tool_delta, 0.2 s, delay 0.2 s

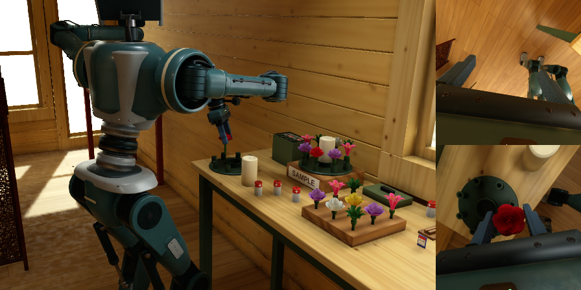R 40 456 1548, 30 95 -9, -29 0 -96, 51. L -350 299 1867, 0 100 0, 75 0 -67, 110. Base. Camera 595, 0 30 95, 100 -1 0

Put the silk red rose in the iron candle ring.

R453481512501500500498 L500500500 B500500500
